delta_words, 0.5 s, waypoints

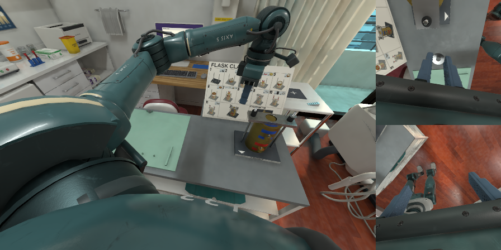R 456 57 -30, 0 100 0, 74 0 -67, 110. L 195 263 395, -1 100 -1, -47 -1 -88, 22. Base. Head 42 45. Camera 533, 0 71 71, 100 0 0

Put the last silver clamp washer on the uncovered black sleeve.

R right 0 L right 63 down 4 away 7 tipaway 0 close 3 B500500500
